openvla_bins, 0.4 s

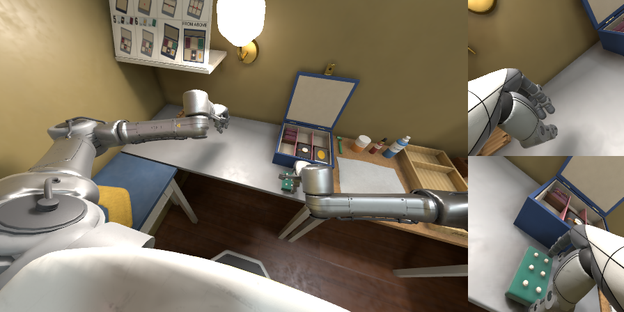R 248 103 654, 0 62 79, 33 -74 58, 55, tips 11 3 134, 16 100 136, 7 48 69, -11 45 61. L -52 -127 706, 4 55 83, -39 78 -49, 17, tips 16 -34 134, 26 -67 136, 7 -67 135, -11 -43 71. Base. Camera 605, 0 -63 -78

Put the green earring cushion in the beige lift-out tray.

127 99 94 126 147 118 98 128 128 128 128 127 128 128 129 127 128 129 128 128 128 128 128 128 128 43 128 128 128 128 128 128 128 128 128 128 128 128 128 128 128
